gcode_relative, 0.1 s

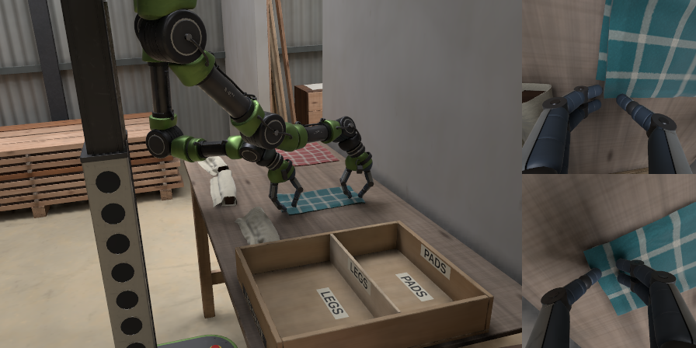R 669 23 29, -8 3 -100, -95 31 8, 21, tips 0 -19 145, 12 18 146, -12 19 146. L 419 -1 36, 16 -5 -99, 99 0 16, 20, tips 0 19 145, 12 -18 146, -12 -18 146. Base. Camera -13 -1382 685, 23 91 -35, 97 -26 -4

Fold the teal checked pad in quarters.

T1 G91 G1 X0.0 Y0.0 Z0.0 A-0.2 B0.1 C0.1 S20.4
T2 G91 G1 X0.2 Y-0.5 Z-0.2 A0.0 B0.0 C0.0 S19.7
